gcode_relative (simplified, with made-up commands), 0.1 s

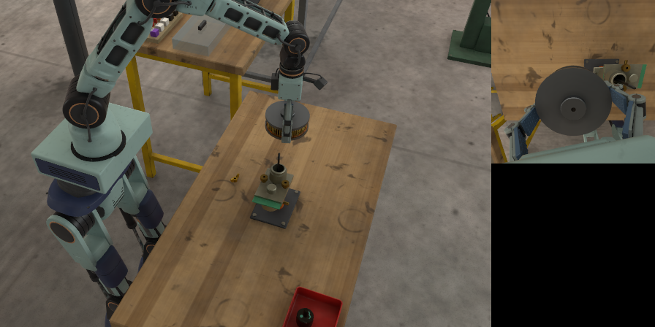R 493 255 216, 0 0 -100, 27 -96 0, 123. Base. Camera 788 -823 1185, -26 65 -71, 93 37 0

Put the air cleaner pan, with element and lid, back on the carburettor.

G91 G1 X3.3 Y-20.3 Z12.3 A0.0 B0.0 C0.0 S111.6
